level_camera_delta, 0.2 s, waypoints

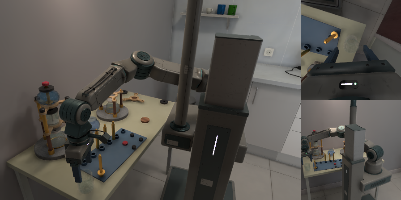R -207 520 516, 0 100 0, -9 0 -100, 79. Base. Camera 622, 2 44 90, 100 -4 0

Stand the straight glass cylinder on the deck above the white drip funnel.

R500534498 B500500500
